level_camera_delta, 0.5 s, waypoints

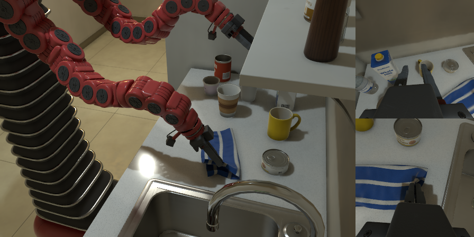R 100 747 786, 53 85 -4, -8 1 -100, 2. L 252 504 1067, 73 59 -36, -44 0 -90, 30. Camera 1703, -2 59 81, 100 4 0

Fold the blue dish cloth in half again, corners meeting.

R499515495504501501510 L500500499
